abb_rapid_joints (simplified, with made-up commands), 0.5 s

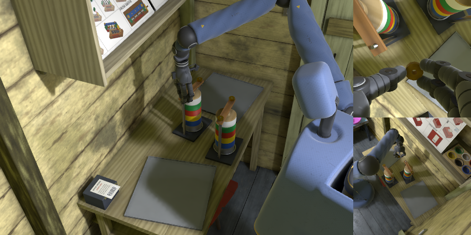R joints 134 20 -127 102 -62 37 8, 756 -74 325, 0 1 -100, -93 36 1, 18, tips 0 -20 176, 15 21 178, -15 19 178. Torso joints 637. Base. Camera -272 932 1432, 56 -52 -65, -71 -70 -5
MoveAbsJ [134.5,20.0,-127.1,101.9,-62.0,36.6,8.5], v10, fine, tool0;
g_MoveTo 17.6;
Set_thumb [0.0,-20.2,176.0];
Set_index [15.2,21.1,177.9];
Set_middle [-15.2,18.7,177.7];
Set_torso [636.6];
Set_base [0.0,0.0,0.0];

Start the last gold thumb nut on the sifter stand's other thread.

MoveAbsJ [131.7,19.8,-129.2,93.7,-64.5,37.1,-16.0], v150, fine, tool0;
g_MoveTo 3.0;
Set_thumb [0.0,-13.1,173.6];
Set_index [15.2,14.9,176.0];
Set_middle [-15.2,12.8,175.9];
